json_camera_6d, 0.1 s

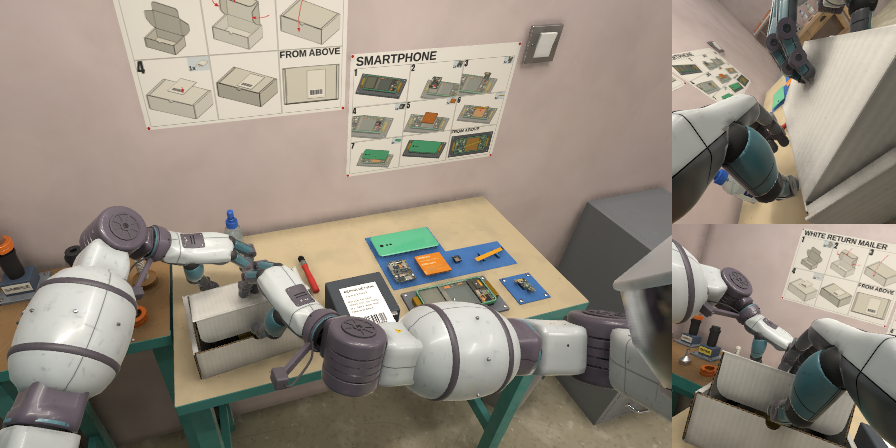R -147 146 782, -55 33 77, -28 -94 20, 46, tips 22 20 153, 30 85 154, 6 89 154. L -222 113 910, 15 55 82, -91 40 -10, 50, tips 22 -23 153, 30 -93 155, 6 -93 154. Base. Camera 712, 2 -79 -61
{"right": {"position": [-0.147, 0.146, 0.782], "rotation": [-0.787, 0.109, -0.608, -0.282, -0.939, 0.196], "gripper": 0.046, "thumb": [0.022, 0.020, 0.153], "index": [0.030, 0.085, 0.154], "middle": [0.006, 0.089, 0.154]}, "left": {"position": [-0.222, 0.113, 0.910], "rotation": [0.383, 0.729, -0.567, -0.911, 0.400, -0.101], "gripper": 0.050, "thumb": [0.022, -0.023, 0.153], "index": [0.030, -0.093, 0.155], "middle": [0.006, -0.093, 0.154]}, "base": [0.000, 0.000, 0.000]}

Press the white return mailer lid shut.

{"right": {"position": [-0.148, 0.148, 0.786], "rotation": [-0.787, 0.111, -0.607, -0.280, -0.941, 0.191], "gripper": 0.031, "thumb": [0.021, 0.026, 0.152], "index": [0.030, 0.085, 0.154], "middle": [0.006, 0.086, 0.154]}, "left": {"position": [-0.222, 0.113, 0.910], "rotation": [0.383, 0.729, -0.567, -0.911, 0.400, -0.101], "gripper": 0.050, "thumb": [0.021, -0.023, 0.153], "index": [0.030, -0.093, 0.155], "middle": [0.006, -0.093, 0.154]}, "base": [0.000, 0.000, 0.000]}
